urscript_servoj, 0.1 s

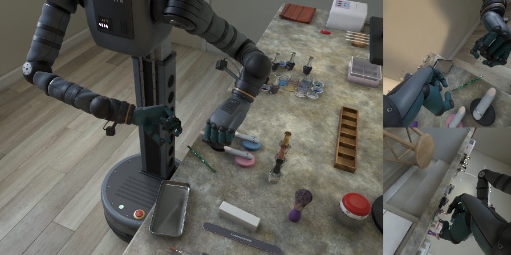R joints 39 10 -87 95 -78 29 35, 221 245 37, 28 91 -32, -96 30 0, 11, tips 17 27 106, 18 64 107, 7 43 75, -10 40 66, -21 39 60. L joints -48 26 64 132 83 -77 -40, 223 368 73, 8 2 -100, -92 37 -6, 5, tips 17 -32 105, 18 -59 106, 6 -43 73, -10 -40 65, -22 -39 59. Torso joints 665. Camera 806 523 639, -70 -28 -65, -40 92 4
servoj([0.6824, 0.1735, -1.5202, 1.6637, -1.3608, 0.5071, 0.6092]) # right
rq_move(226) # right
set_thumb([0.017, 0.027, 0.106]) # right
set_index([0.018, 0.064, 0.107]) # right
set_middle([0.007, 0.043, 0.075]) # right
set_ring([-0.010, 0.040, 0.066]) # right
set_little([-0.021, 0.039, 0.060]) # right
servoj([-0.8462, 0.4622, 1.1122, 2.3064, 1.4401, -1.3424, -0.6950]) # left
rq_move(242) # left
set_thumb([0.017, -0.032, 0.105]) # left
set_index([0.018, -0.059, 0.106]) # left
set_middle([0.006, -0.043, 0.073]) # left
set_ring([-0.010, -0.040, 0.065]) # left
set_little([-0.022, -0.039, 0.059]) # left
set_torso([0.665])

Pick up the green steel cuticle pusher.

servoj([0.6463, 0.1775, -1.5009, 1.6493, -1.3412, 0.5053, 0.5439]) # right
rq_move(233) # right
set_thumb([0.017, 0.030, 0.105]) # right
set_index([0.018, 0.062, 0.107]) # right
set_middle([0.007, 0.043, 0.073]) # right
set_ring([-0.010, 0.040, 0.065]) # right
set_little([-0.021, 0.039, 0.059]) # right
servoj([-0.8323, 0.4984, 1.0491, 2.2934, 1.4248, -1.3437, -0.6926]) # left
rq_move(229) # left
set_thumb([0.018, -0.030, 0.106]) # left
set_index([0.017, -0.065, 0.107]) # left
set_middle([0.006, -0.044, 0.074]) # left
set_ring([-0.010, -0.040, 0.066]) # left
set_little([-0.021, -0.039, 0.060]) # left
